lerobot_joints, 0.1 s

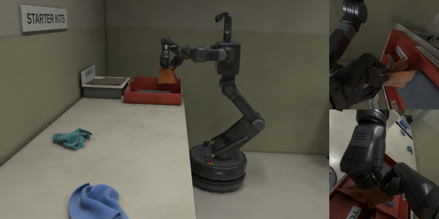R joints 81 7 -60 75 89 -81 -30, 480 94 227, 0 0 -100, -5 100 0, 0, tips 12 35 125, 22 48 125, 4 51 127, -13 48 122, -28 49 109. L joints 97 53 -92 132 61 -48 -8, 430 85 215, 61 4 -79, -6 100 0, 3, tips 14 -34 126, 21 -51 126, 4 -54 127, -13 -48 122, -28 -49 110. Torso joints 285. Base. Camera 318 2493 602, 7 -95 -29, -100 -8 4
{"right_j1.pos": 81.1, "right_j2.pos": 7.1, "right_j3.pos": -60.1, "right_j4.pos": 75.0, "right_j5.pos": 89.1, "right_j6.pos": -81.4, "right_j7.pos": -29.6, "right_grip.pos": 0, "right_thumb_x.pos": 11.5, "right_thumb_y.pos": 35.2, "right_thumb_z.pos": 124.5, "right_index_x.pos": 21.6, "right_index_y.pos": 48.5, "right_index_z.pos": 125.1, "right_middle_x.pos": 3.7, "right_middle_y.pos": 51.3, "right_middle_z.pos": 127.2, "right_ring_x.pos": -12.7, "right_ring_y.pos": 47.6, "right_ring_z.pos": 122.0, "right_little_x.pos": -28.0, "right_little_y.pos": 49.0, "right_little_z.pos": 109.4, "left_j1.pos": 97.4, "left_j2.pos": 53.2, "left_j3.pos": -92.0, "left_j4.pos": 131.8, "left_j5.pos": 60.5, "left_j6.pos": -47.9, "left_j7.pos": -8.2, "left_grip.pos": 4, "left_thumb_x.pos": 14.4, "left_thumb_y.pos": -34.0, "left_thumb_z.pos": 125.6, "left_index_x.pos": 21.3, "left_index_y.pos": -51.0, "left_index_z.pos": 125.8, "left_middle_x.pos": 4.0, "left_middle_y.pos": -53.7, "left_middle_z.pos": 127.1, "left_ring_x.pos": -12.9, "left_ring_y.pos": -47.8, "left_ring_z.pos": 121.7, "left_little_x.pos": -27.7, "left_little_y.pos": -48.9, "left_little_z.pos": 109.6, "t1.pos": 285.0, "forward.pos": 0.0, "left.pos": 0.0, "turn_left.pos": 0.0}

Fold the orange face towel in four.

{"right_j1.pos": 78.2, "right_j2.pos": 8.1, "right_j3.pos": -60.9, "right_j4.pos": 76.2, "right_j5.pos": 87.6, "right_j6.pos": -79.6, "right_j7.pos": -30.7, "right_grip.pos": 0, "right_thumb_x.pos": 16.5, "right_thumb_y.pos": 51.8, "right_thumb_z.pos": 119.5, "right_index_x.pos": 20.0, "right_index_y.pos": 39.3, "right_index_z.pos": 121.6, "right_middle_x.pos": 4.5, "right_middle_y.pos": 43.6, "right_middle_z.pos": 123.1, "right_ring_x.pos": -12.6, "right_ring_y.pos": 48.2, "right_ring_z.pos": 121.8, "right_little_x.pos": -27.9, "right_little_y.pos": 49.2, "right_little_z.pos": 109.3, "left_j1.pos": 93.6, "left_j2.pos": 54.1, "left_j3.pos": -93.2, "left_j4.pos": 132.1, "left_j5.pos": 55.5, "left_j6.pos": -46.3, "left_j7.pos": -7.6, "left_grip.pos": 0, "left_thumb_x.pos": 16.3, "left_thumb_y.pos": -55.1, "left_thumb_z.pos": 118.6, "left_index_x.pos": 20.1, "left_index_y.pos": -40.8, "left_index_z.pos": 121.8, "left_middle_x.pos": 4.5, "left_middle_y.pos": -45.5, "left_middle_z.pos": 123.2, "left_ring_x.pos": -12.7, "left_ring_y.pos": -47.6, "left_ring_z.pos": 121.7, "left_little_x.pos": -27.7, "left_little_y.pos": -49.2, "left_little_z.pos": 109.6, "t1.pos": 284.9, "forward.pos": 0.0, "left.pos": 0.0, "turn_left.pos": 0.0}
